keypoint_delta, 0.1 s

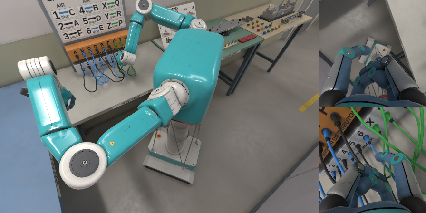R -268 632 917, -44 53 72, 29 85 -45, 0, tips 0 18 95, 15 0 123, 0 -16 66, -15 0 123. L -360 481 369, -15 98 14, -75 -21 63, 0, tips 0 -18 95, 15 0 123, 0 16 67, -15 0 123. Base. Camera 1597, 1 78 62, 100 -1 0

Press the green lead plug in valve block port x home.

R494509512499501500499501500t500505489i500500500m500500509r499500500 L500500500t500494490i500500500m500500509r500500500 B500500500
